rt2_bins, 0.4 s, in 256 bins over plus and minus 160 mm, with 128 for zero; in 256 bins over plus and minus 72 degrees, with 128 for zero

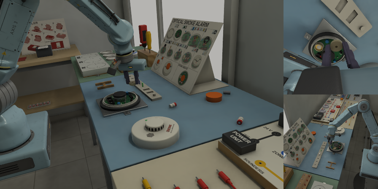R 529 37 78, 9 11 -99, 79 -61 1, 28. Base. Camera 302 -836 384, 28 88 -38, 94 -33 -9

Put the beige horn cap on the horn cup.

0 84 142 121 128 128 139 171 128 128 128
